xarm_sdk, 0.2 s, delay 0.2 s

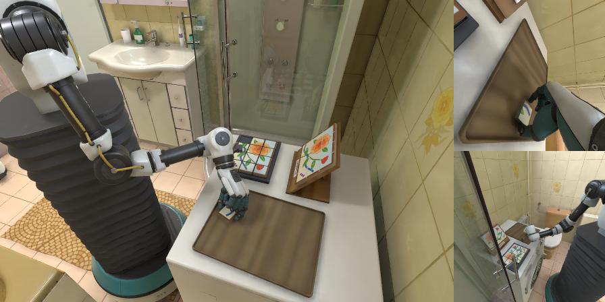R 317 -478 19, -46 -18 -87, 36 -93 0, 32, tips 15 14 124, 15 80 125, 6 43 74, -10 40 66, -22 40 59. Base. Camera 108 -892 674, 34 67 -66, 88 -48 -4
arm.set_servo_cartesian([317.1, -478.3, 19.1, -180.0, 29.8, 21.2])
arm.set_gripper_position(286)
arm.move_thumb(14.6, 14.1, 124.2)
arm.move_index(14.9, 79.5, 125.4)
arm.move_middle(6.4, 43.5, 73.9)
arm.move_ring(-9.6, 40.0, 65.9)
arm.move_little(-21.7, 39.5, 58.9)
base.move(0.0, 0.0, 0.0)

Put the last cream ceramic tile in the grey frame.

arm.set_servo_cartesian([317.1, -478.5, 24.8, -179.9, 29.8, 21.3])
arm.set_gripper_position(117)
arm.move_thumb(15.5, 22.4, 123.5)
arm.move_index(15.7, 68.6, 123.8)
arm.move_middle(6.4, 43.5, 71.9)
arm.move_ring(-9.6, 40.0, 63.9)
arm.move_little(-20.7, 39.5, 57.9)
base.move(0.0, 0.2, 0.0)
